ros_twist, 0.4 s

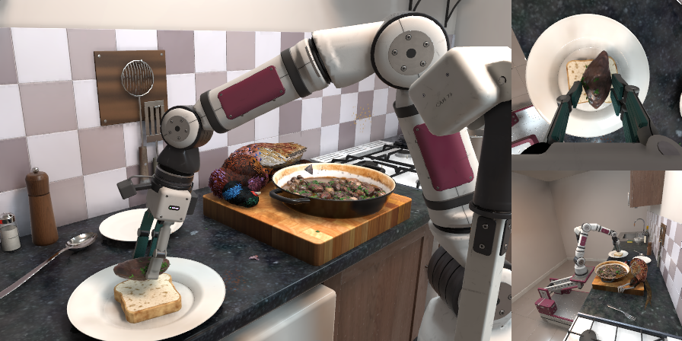R 741 360 995, 17 25 -95, 94 -32 8, 48. Camera 105 703 1370, 70 -65 -29, -68 -73 0

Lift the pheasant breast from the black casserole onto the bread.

twist: {linear: {x: -0.002, y: -0.002, z: -0.010}, angular: {x: 0.00, y: 0.00, z: 0.00}}
gripper: {position: 0.043}
